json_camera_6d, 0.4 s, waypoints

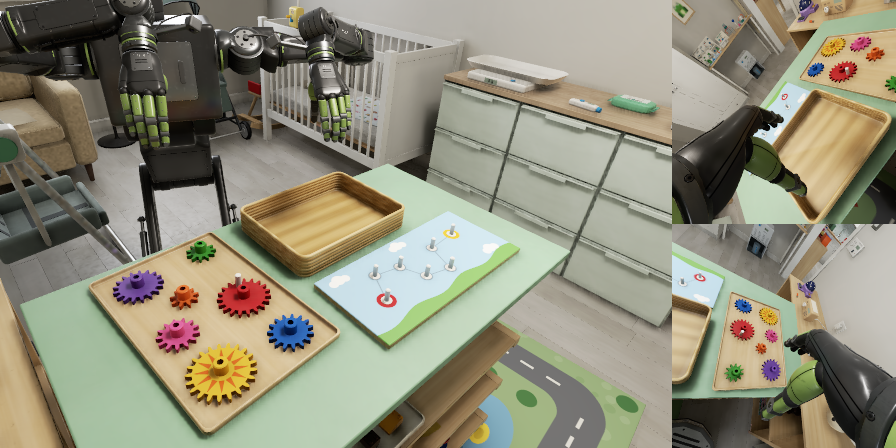R -331 -180 822, -5 83 55, 32 53 -78, 96, tips 15 -12 123, 21 106 124, 4 106 125, -13 107 122, -28 104 102. L -33 -223 993, -4 83 55, -33 -53 78, 96, tips 15 12 123, 21 -106 124, 4 -106 125, -13 -107 122, -28 -104 102. Camera 605, 5 -83 -55
{"right": {"position": [-0.331, -0.180, 0.822], "rotation": [0.945, -0.143, 0.296, 0.325, 0.533, -0.781], "gripper": 0.096, "thumb": [0.015, -0.012, 0.123], "index": [0.021, 0.106, 0.124], "middle": [0.004, 0.106, 0.125], "ring": [-0.013, 0.107, 0.122], "little": [-0.028, 0.104, 0.102]}, "left": {"position": [-0.033, -0.223, 0.993], "rotation": [-0.944, 0.150, -0.294, -0.328, -0.532, 0.780], "gripper": 0.096, "thumb": [0.015, 0.012, 0.123], "index": [0.021, -0.106, 0.124], "middle": [0.004, -0.106, 0.125], "ring": [-0.013, -0.107, 0.122], "little": [-0.028, -0.104, 0.102]}}

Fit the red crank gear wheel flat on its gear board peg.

{"right": {"position": [-0.339, -0.179, 0.821], "rotation": [0.951, -0.133, 0.281, 0.307, 0.534, -0.787], "gripper": 0.096, "thumb": [0.015, -0.012, 0.123], "index": [0.021, 0.106, 0.124], "middle": [0.004, 0.106, 0.125], "ring": [-0.013, 0.107, 0.122], "little": [-0.028, 0.104, 0.102]}, "left": {"position": [-0.037, -0.219, 0.986], "rotation": [-0.950, 0.141, -0.279, -0.311, -0.534, 0.786], "gripper": 0.096, "thumb": [0.015, 0.012, 0.123], "index": [0.021, -0.106, 0.124], "middle": [0.004, -0.106, 0.125], "ring": [-0.013, -0.107, 0.122], "little": [-0.028, -0.104, 0.102]}}
